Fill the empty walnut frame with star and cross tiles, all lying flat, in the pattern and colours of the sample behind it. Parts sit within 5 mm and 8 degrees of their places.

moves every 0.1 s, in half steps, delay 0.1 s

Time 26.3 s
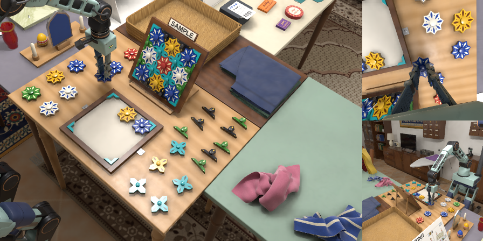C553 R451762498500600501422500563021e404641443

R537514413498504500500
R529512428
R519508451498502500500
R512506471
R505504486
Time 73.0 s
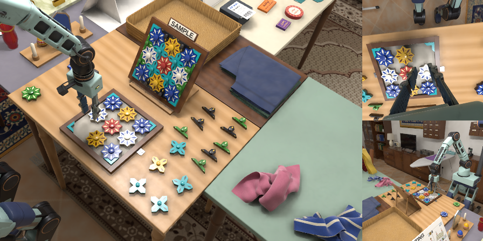C553 R443762454501600500414501552036e400624416

R462500599
R462500601
R462500599502498500500
R464500598
R464500596
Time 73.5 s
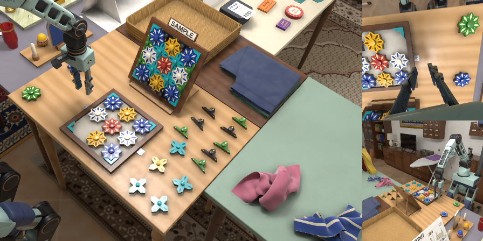C553 R433762481501600500414501551036e397627431

R464504598
R462508597
R462514597500498502500
R464518596
R469520586
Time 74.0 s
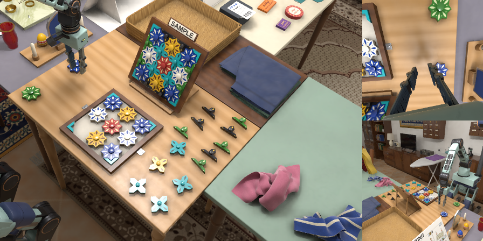C553 R424764508500600499414500550036e395636446

R472518570
R481514547
R490510529
R497504512
hold
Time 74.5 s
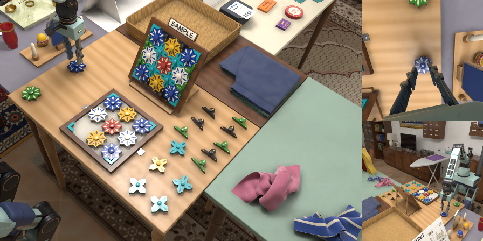C553 R418768522500600499414500550036e393645457

R500500502
hold
R500500500
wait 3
R500508500
R500516500
R500522500
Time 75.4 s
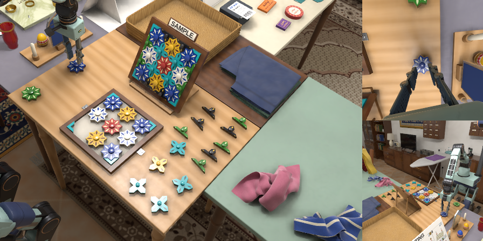C553 R418768522500600500414500550036e393645457

R500524500
R500522498
R500518500
R500510500
R500504500502500500478
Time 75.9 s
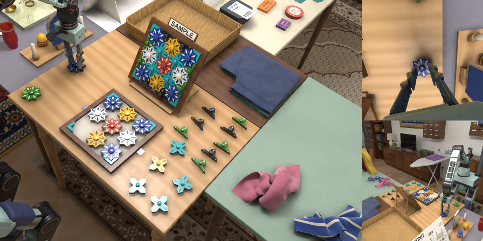C553 R418774522500600500414500550036e394648459

hold
hold
hold
hold
R500486500e504494494
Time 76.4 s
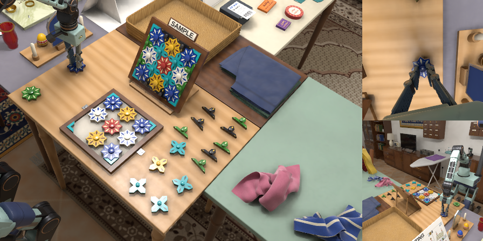C553 R418775522500600500414500550021e394648459

R502470498500500500492e501486488
R505456486e497472478
R506448470e496460468
R512452443498502500500e497450454
R519464421498504500500e501450446
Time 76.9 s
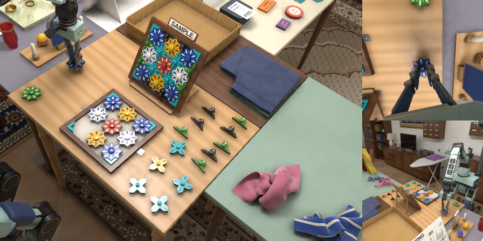C553 R419766519500600501414500550021e394642454

R522482408500504500500
R524494404498504500500
R524500402498504500500
R524500402498504500500
R524500402498504500500
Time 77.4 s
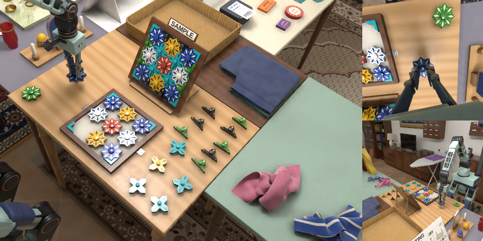C553 R425761495500600500416500553021e394630439

R524500402498504500500
R524502400498504500500
R524504402500504500500
R524508404500504500500
R522512408498504500500
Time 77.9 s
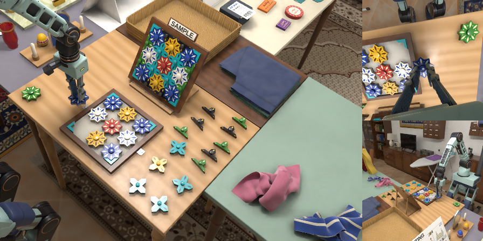C553 R431762467501600501418500557021e395623425

R519514417498504500500
R516512431498504500500
R513508451
R508506471
R503504488
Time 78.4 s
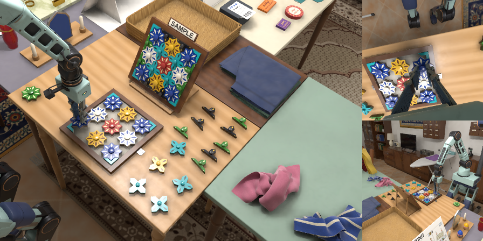C553 R435765447500600500419500559021e397622416

hold
hold
hold
hold
R500504500
R500510500
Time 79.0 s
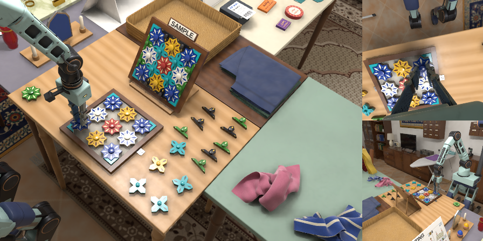C553 R436766445500600500419500559021e397622416

R500518500
R500522500
R500520500
R500518500
R500514500
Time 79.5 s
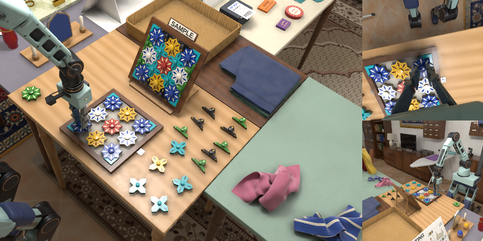C553 R436770446500600500419500559021e400624418

R500510500
hold
R500502500
hold
hold
hold
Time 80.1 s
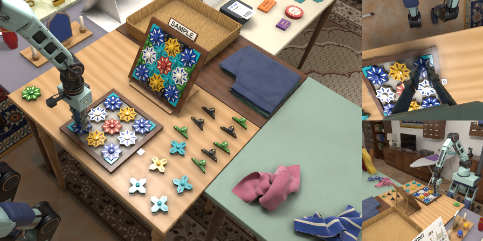C553 R436772445500600500419500559021e402626419

R500500500500502500510
R500500500500502500507
R500500500500500500500
hold
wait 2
R500490500
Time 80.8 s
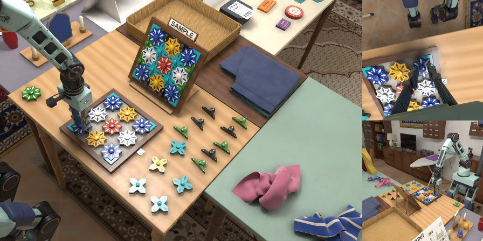C553 R436772445500600500420500560028e402626419

R500478504
R499468516
R498462534
R498466564500502500500
R498474588500504500500
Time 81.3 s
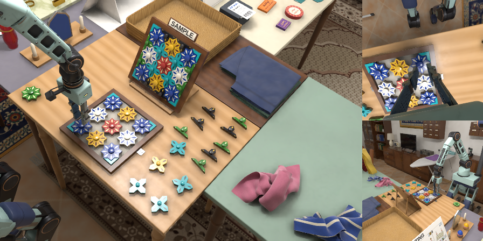C553 R436766449500600500420500560028e398623418

R499488602
R499498608500504500500
R499502608500504500500
R499502604502504500500
R498504594502504500500
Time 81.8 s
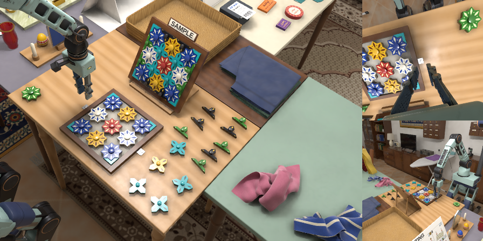C553 R436763476500600499422501563028e397628431

R499504576
R499502552
R500502532
R501502514502502500500
R500500504
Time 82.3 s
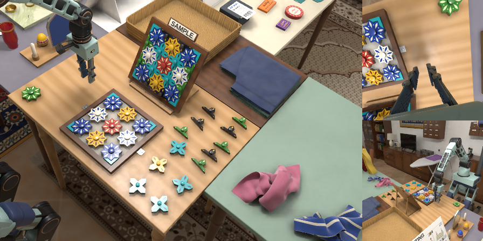C553 R436764495500600499423500564028e398634441

hold
hold
hold
B500499500
B500497500
B500494500
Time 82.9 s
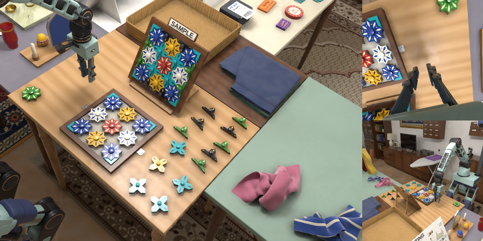C553 R436764495500600500424500565028e399634441

B500491500
B501488500
B501485500
B501482500
B501480500
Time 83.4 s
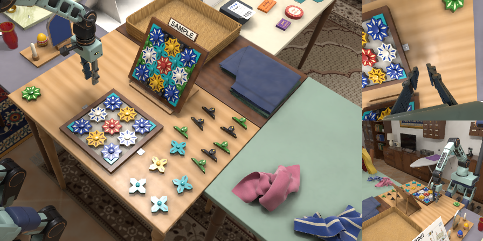C553 R440764492500600500424500565028e403634438

B502477501
B502474501
B501472500
B501470500
B502469500
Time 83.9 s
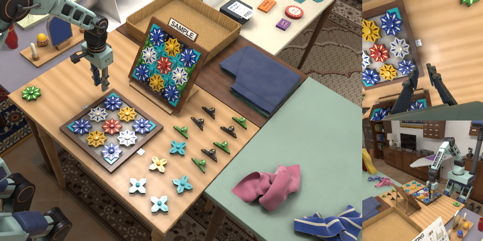C553 R450764484500600500424500565028e413634430

B502467500
B502465500
B502463500
B502462500
B502462501
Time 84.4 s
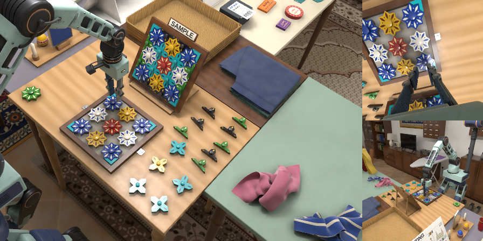C553 R465764472500600500424500565028e428634419

B503461501
B503461500
B502461500
B502461500
B502461500
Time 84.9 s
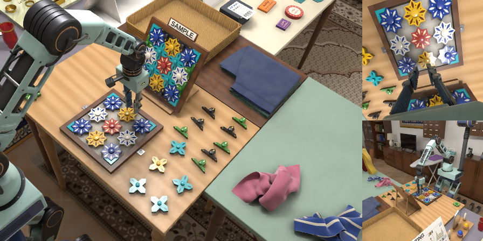C553 R482764460500600500424500564028e445634406

B502462500
B502463501
B502464501
B502465500
B502467500
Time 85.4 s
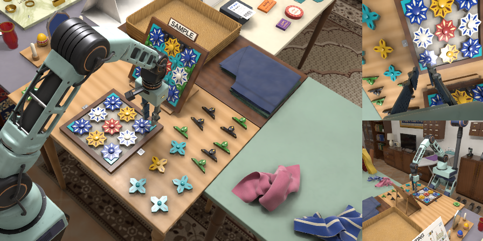C553 R498764447500600500423500564028e462634394

B502469500
B502471500
B502473500
B501475500
B501478500
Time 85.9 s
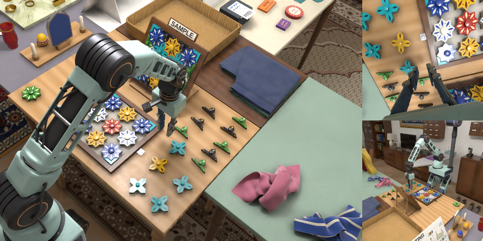C553 R512764437500600500423500564028e475634384

B501480500
B501483501
B501486501
B501489500
B501492500
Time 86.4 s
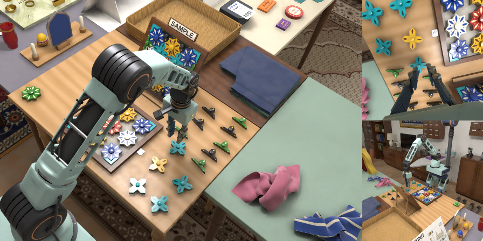C553 R520764431500600500423500564028e483634377

B500495500
hold
hold
hold
R502506500
